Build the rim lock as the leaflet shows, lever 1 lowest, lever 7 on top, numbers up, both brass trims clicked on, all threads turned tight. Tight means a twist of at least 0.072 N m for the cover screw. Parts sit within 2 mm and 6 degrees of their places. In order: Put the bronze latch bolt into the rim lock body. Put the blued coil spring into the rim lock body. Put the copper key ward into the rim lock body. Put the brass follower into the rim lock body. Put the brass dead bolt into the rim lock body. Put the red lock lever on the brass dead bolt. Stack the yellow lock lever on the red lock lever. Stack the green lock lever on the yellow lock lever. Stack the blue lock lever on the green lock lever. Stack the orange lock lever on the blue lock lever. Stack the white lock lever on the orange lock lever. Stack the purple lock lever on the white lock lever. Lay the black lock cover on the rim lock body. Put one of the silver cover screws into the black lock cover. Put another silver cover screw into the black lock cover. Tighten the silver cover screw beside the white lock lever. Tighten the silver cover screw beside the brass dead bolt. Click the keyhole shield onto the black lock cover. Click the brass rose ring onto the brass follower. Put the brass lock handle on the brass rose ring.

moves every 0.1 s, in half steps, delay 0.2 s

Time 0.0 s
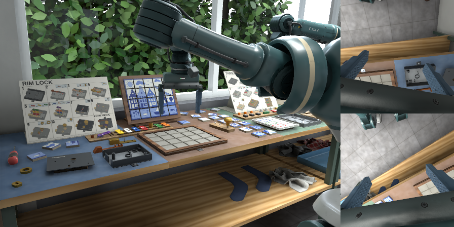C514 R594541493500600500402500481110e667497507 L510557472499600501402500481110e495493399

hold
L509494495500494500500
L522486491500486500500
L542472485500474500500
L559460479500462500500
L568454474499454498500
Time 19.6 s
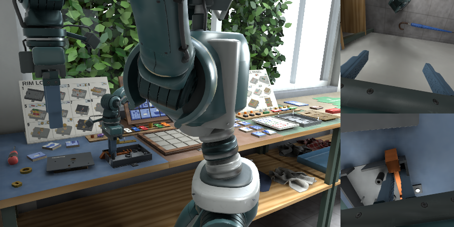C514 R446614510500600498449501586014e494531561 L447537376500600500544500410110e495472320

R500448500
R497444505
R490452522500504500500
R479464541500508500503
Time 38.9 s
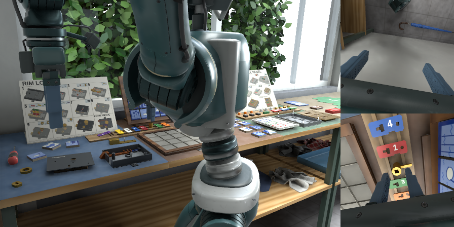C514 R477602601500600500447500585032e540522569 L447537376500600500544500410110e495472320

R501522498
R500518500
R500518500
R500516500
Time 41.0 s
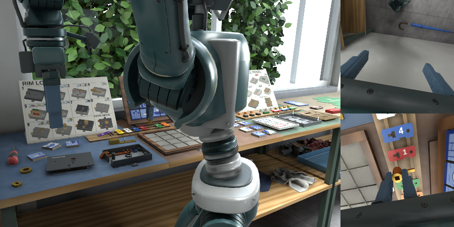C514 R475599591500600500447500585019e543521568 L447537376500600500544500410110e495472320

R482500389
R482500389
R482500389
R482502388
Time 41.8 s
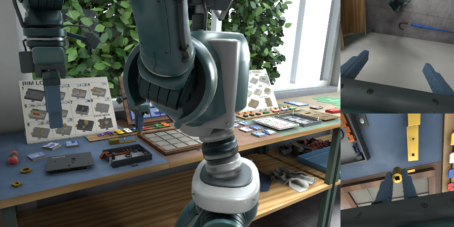C514 R467599542500600500447500585019e534523569 L447537376500600500544500410110e495472320

R482500392500502500500e420512495
R483502397
R487510421
R493520446
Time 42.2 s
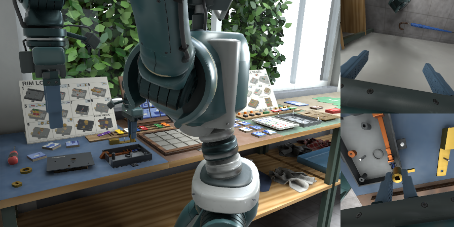C514 R462599519500600500448500585019e516526568 L447537376500600500544500410110e495472320

R496526471
R497526488
R499516497
hold
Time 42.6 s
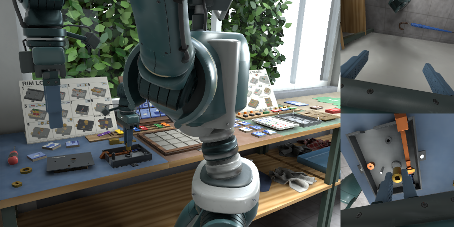C514 R461604511500600500448500585019e508529566 L447537376500600500544500410110e495472320

R500500500
hold
R500500500
R500506500
R500512500
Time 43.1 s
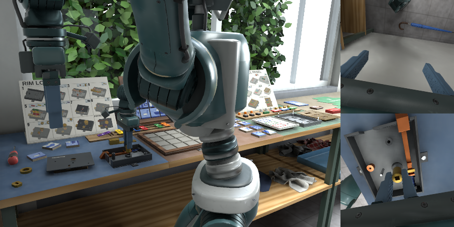C514 R461605511500600500448500585019e508529566 L447537376500600500544500410110e495472320

R500514500500502500500
R500512500
R500512500
R500510500
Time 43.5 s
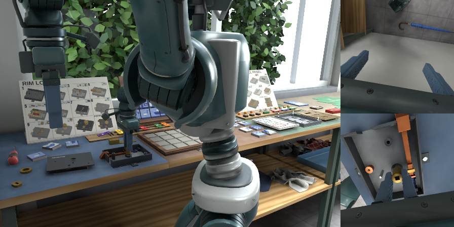C514 R461608511500600500449500586019e507530566 L447537376500600500544500410110e495472320

hold
hold
R500500500
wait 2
R501502498497500501500
R501506498
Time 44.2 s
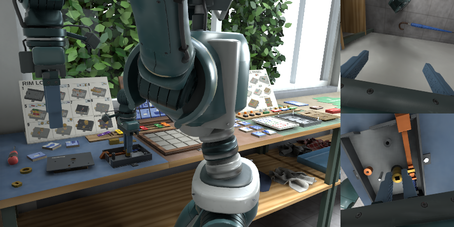C514 R461609511500600500449500586019e507531566 L447537376500600500544500410110e495472320

hold
hold
R500502500500500500510
R500502500500500500505
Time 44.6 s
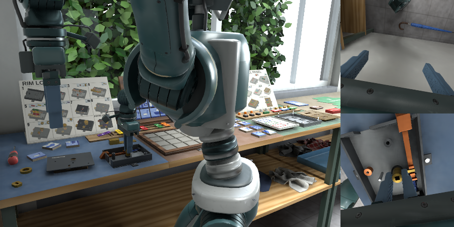C514 R461609511500600499449501586020e508531566 L447537376500600500544500410110e495472320

hold
hold
hold
hold
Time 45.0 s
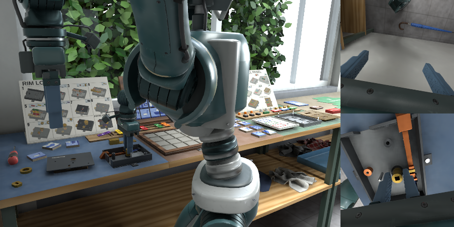C514 R461610511500600499449501586024e508531566 L447537376500600500544500410110e495472320

hold
R500480500
R499458502
R497446507
R491446518500502500512
R475462548500504500500
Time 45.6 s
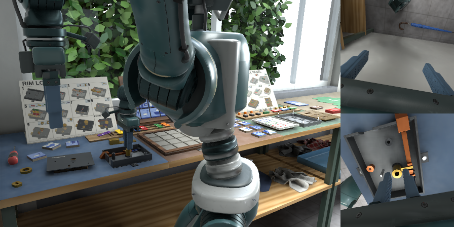C514 R461602511500600499449501586024e509529567 L447537376500600500544500410110e495472320

R461484579501506498500
R452496597501508498500e519482507
R449500602500508500500
R448500600500506500500
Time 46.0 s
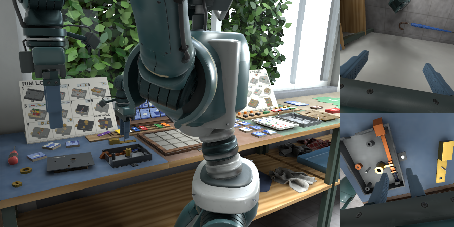C514 R454597527500600499452501588036e514525568 L447537376500600500544500410110e495473320

R454504593502506501500
R466518568502506501500
R478532543
R489538519
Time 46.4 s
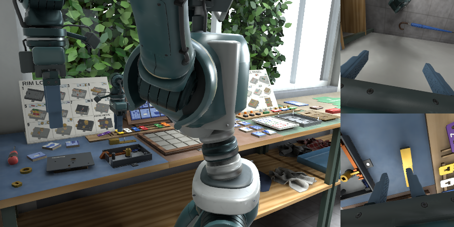C514 R444599546500600499457501590036e514525568 L447537376500600500544500410110e495473320

R497536507
R500520500
hold
hold
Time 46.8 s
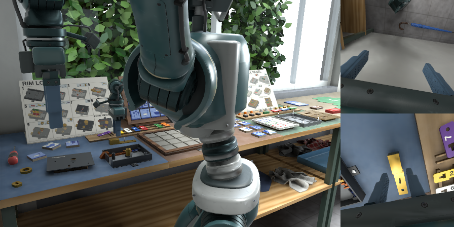C514 R443606549500600500457500590036e512527568 L447537376500600500544500410110e495473320

R500500500
R500502500
R500512500501502498500
R500522500
R498526499
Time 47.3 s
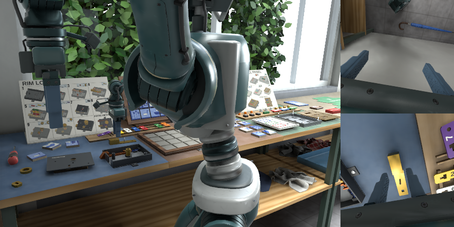C514 R443606549500600500457500590036e511527567 L448537376500600500544500410110e495473320

R500524500
R500522500
R500520500
R500512500
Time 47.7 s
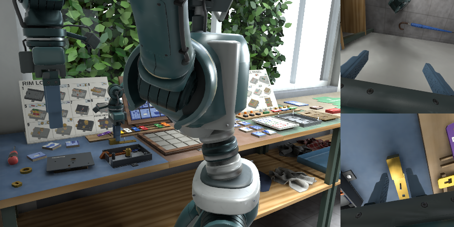C514 R443611549501600500458500591036e510529567 L447537376500600500544500410110e495473320

R500504500
hold
R500500500500500500464
hold
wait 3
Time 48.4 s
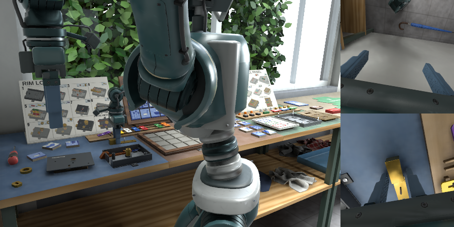C514 R443614549501600500458500591036e509530567 L447537376500600500544500410110e495473320

hold
hold
hold
hold
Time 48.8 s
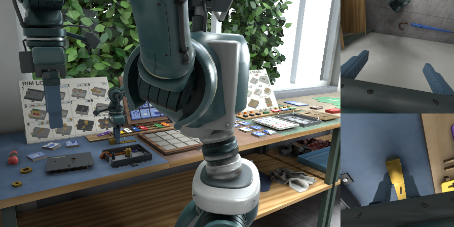C514 R443614549501600500458500591023e509530567 L447537376500600500544500410110e495473320

hold
R500484500
R501468498
R500458496
R501456489
R503460475500498500500
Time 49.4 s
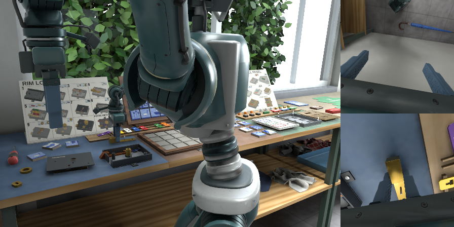C514 R443609548501600500458500591023e511528567 L447537376500600500544500410110e495473320

R506466459
R509478434500496500500
R512490408500494500500e475498492
R514498396500494500500e465498490
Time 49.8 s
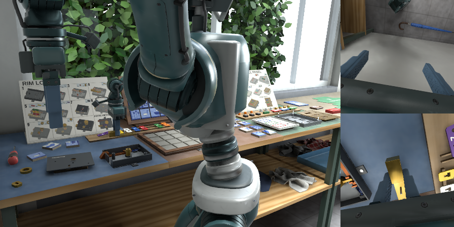C514 R443602542500600500457500590023e511527567 L447537376500600500544500410110e495473320

R516500391500494500500
R516500391500494500500
R515498394500494500500
R516498397498494499500
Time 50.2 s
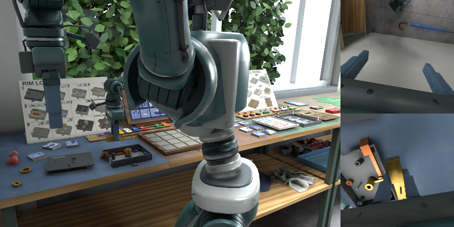C514 R446601519500600501452500588023e501528564 L447537376500600500544500410110e495472320

R513500407497494501500
R509504434
R505508461500498500500
R502506481
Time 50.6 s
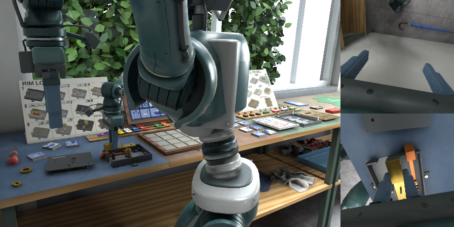C514 R449601497500600500449500586023e489531558 L447537376500600500544500410110e495472320

hold
R500500500
hold
hold
hold
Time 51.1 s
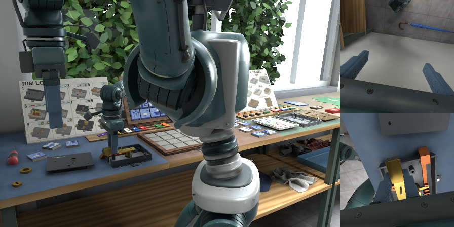C514 R450603494500600500448500586023e488532557 L447537376500600500544500410110e495472320

R502504501
R501510503
R499514502
R500514500
R501512498e498500499
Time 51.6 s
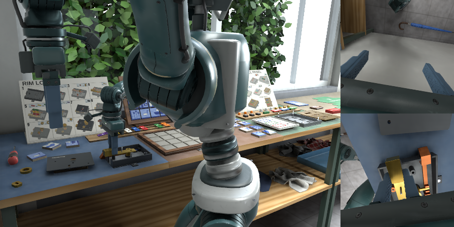C514 R450605494500600500448500586023e488533557 L447537376500600500544500410110e495472320

R500508500e498498499
Re500500500
R500502500
hold
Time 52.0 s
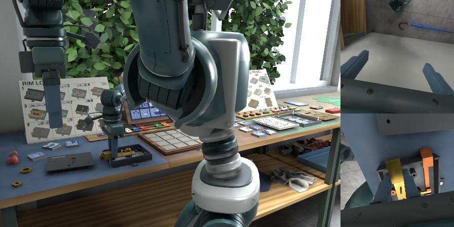C514 R450607494500600500448500586023e487533557 L447537376500600500544500410110e495472320

R500498500
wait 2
R500504500
R500512500
R500516500
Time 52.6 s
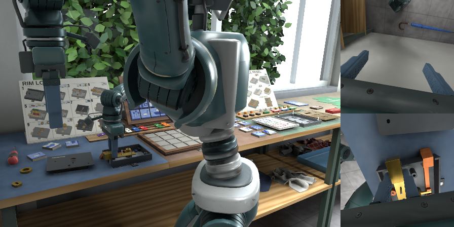C514 R450607494500600500448500586023e488534556 L447537376500600500544500410110e495472320

R500516500
R500516500
R500516500
R500510500
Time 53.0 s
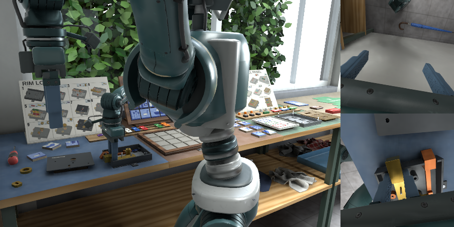C514 R450611494500600500448500586023e487536556 L447537376500600500544500410110e495472320

hold
hold
R500500500499500502510
R500500500499500502505
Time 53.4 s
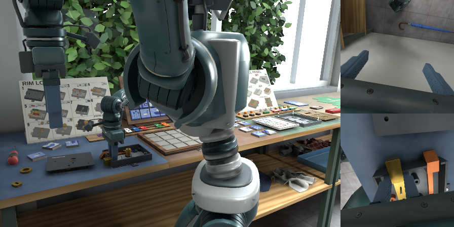C514 R450613494500600500448500586023e487536556 L447537376500600500544500410110e495472320

hold
hold
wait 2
R500482500
R500460500
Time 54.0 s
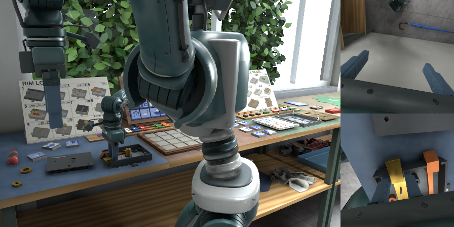C514 R450613494500600500448500586028e488536556 L447537376500600500544500410110e495472320

R501446503
R503446512501506498506
R507458541500518500500e533468524
R513476570500532500500
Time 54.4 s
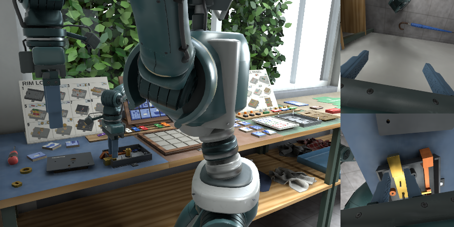C514 R450604495500600500449500586028e489532558 L447537376500600500544500410110e495472320

R517490594500542500500
R520496607500548500500
R522500612500552500500
R522500612500552500500
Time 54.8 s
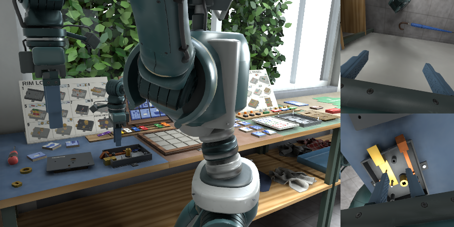C514 R453599511500600500472500596034e506527566 L447537376500600500544500410110e495472320

R520500611500550500500
R520502611501550498500
R520500611500550500500
R521500610500550500500
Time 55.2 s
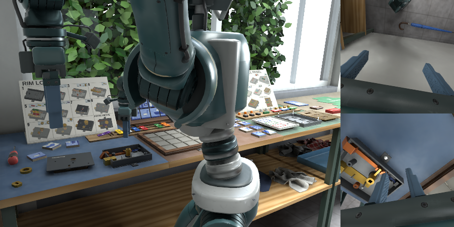C514 R458599536500600500511500599034e525525569 L447537376500600500544500410110e495472320

R522500612500550500500
R520500611500550500500
R519500609502550501500
R519500609503550499500
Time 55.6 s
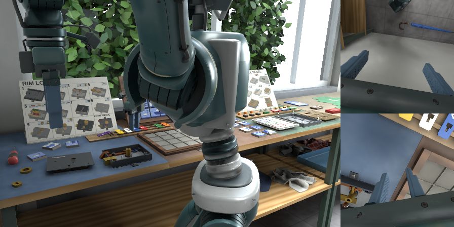C514 R463599560500600499548501588034e536523569 L447537376500600500544500410110e495472320

R520500607501548498500
R519504600500544500500
R514516573500534500500
R507528545502522501500
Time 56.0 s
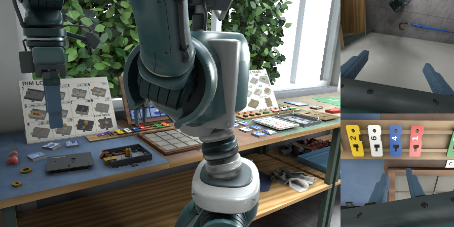C514 R468599584500600500577500564034e538522569 L447537376500600500544500410110e495472320

R503534521502510501500
R503532508
R501520503
R498506499500500500500
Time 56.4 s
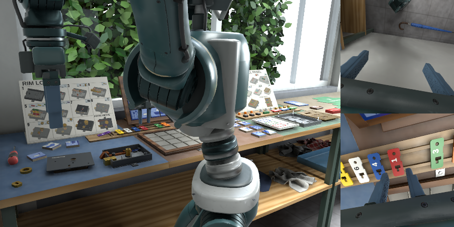C514 R470606593500600500585500552034e536524569 L447537376500600500544500410110e495472320

R498500499
hold
R500502500
R500508500
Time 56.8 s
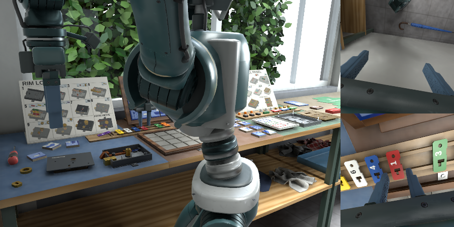C514 R470607593500600500585500552034e535524569 L447537376500600500544500410110e495472320

R501516498
R501518498502502501500
R500514500
R502508501
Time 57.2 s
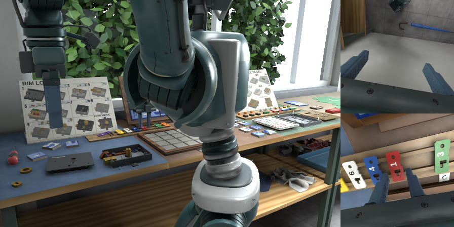C514 R470610592499600501586500552034e535525569 L447537376500600500544500410110e495472320

hold
hold
R500500500500500500466
hold
